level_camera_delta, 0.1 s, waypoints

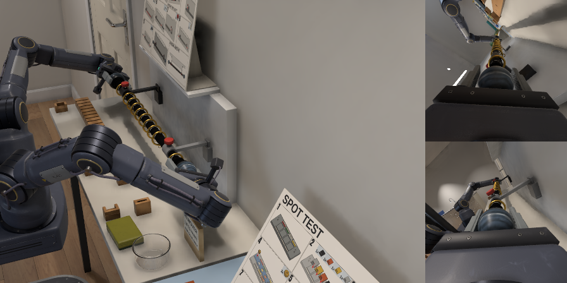R -98 807 1369, -40 -1 92, 82 45 36, 59. L -344 807 1943, 39 0 -92, 77 55 32, 70. Base. Camera 954, -1 47 88, 100 2 0

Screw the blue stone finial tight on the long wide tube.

R500500500469500571514 L500500500469500574500 B500500500
